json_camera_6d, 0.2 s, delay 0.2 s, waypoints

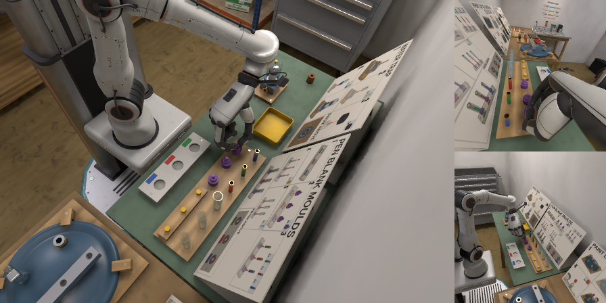R 30 -12 896, 16 80 58, -87 39 -30, 0, tips 25 52 153, 26 78 156, 9 63 94, -14 59 84, -30 58 76. Camera 802, 6 -52 -85
{"arm": {"position": [0.030, -0.012, 0.896], "rotation": [0.466, 0.454, -0.759, -0.870, 0.390, -0.301], "gripper": 0.000, "thumb": [0.025, 0.052, 0.153], "index": [0.026, 0.078, 0.156], "middle": [0.009, 0.063, 0.094], "ring": [-0.014, 0.059, 0.084], "little": [-0.030, 0.058, 0.076]}}

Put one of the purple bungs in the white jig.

{"arm": {"position": [0.001, -0.023, 0.880], "rotation": [0.472, 0.445, -0.761, -0.867, 0.389, -0.311], "gripper": 0.000, "thumb": [0.026, 0.056, 0.152], "index": [0.027, 0.074, 0.154], "middle": [0.009, 0.064, 0.090], "ring": [-0.014, 0.060, 0.081], "little": [-0.030, 0.059, 0.074]}}
